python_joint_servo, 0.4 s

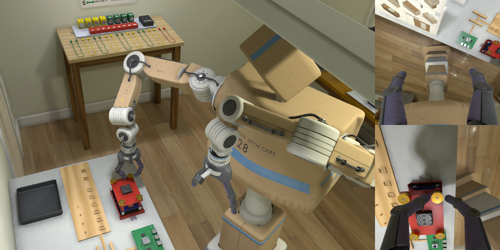R joints 60 85 -101 111 -52 -16 -39, 203 -492 916, 0 0 -100, -86 51 0, 30, tips 0 -24 146, 0 23 147. L joints 129 -12 -95 91 -75 37 -74, 284 -21 1233, 0 0 -100, 0 -100 0, 126, tips 0 75 146, 0 -74 147. Torso joints 664. Base. Camera 925 390 2095, -60 -50 -62, -66 75 5
right.servo_j([1.056, 1.486, -1.768, 1.935, -0.901, -0.277, -0.681])
right.gripper.move(0.030)
right.move_thumb(0.000, -0.024, 0.146)
right.move_index(0.000, 0.023, 0.147)
left.servo_j([2.247, -0.206, -1.664, 1.588, -1.302, 0.653, -1.289])
left.gripper.move(0.126)
left.move_thumb(0.000, 0.075, 0.146)
left.move_index(0.000, -0.074, 0.147)
torso.move(0.664)
base.move(0.000, 0.000, 0.000)

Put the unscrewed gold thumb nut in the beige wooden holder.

right.servo_j([1.179, 1.484, -1.904, 1.936, -0.886, -0.272, 0.206])
right.gripper.move(0.031)
